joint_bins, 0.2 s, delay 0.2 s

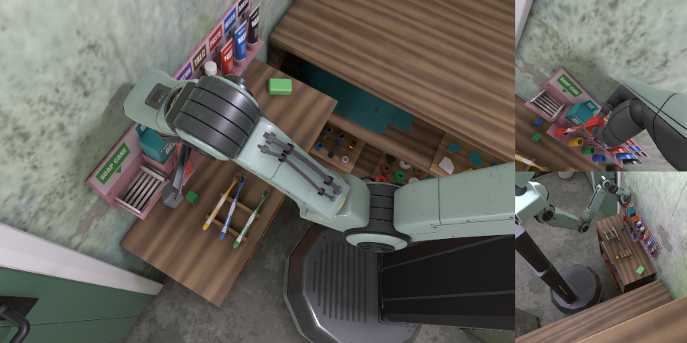R joints 3 25 113 -27 -103 3, 641 -119 1114, -9 -26 -96, 90 -43 3, 6, tips 20 39 148, 21 75 150, 8 54 75, -13 52 67. Torso joints 745. Camera 504 155 1654, -3 -37 -93, -99 -11 7

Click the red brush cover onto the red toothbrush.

128 124 126 129 133 130 0 128 128 128 128 128 128 128 128 128 128 128 128 128
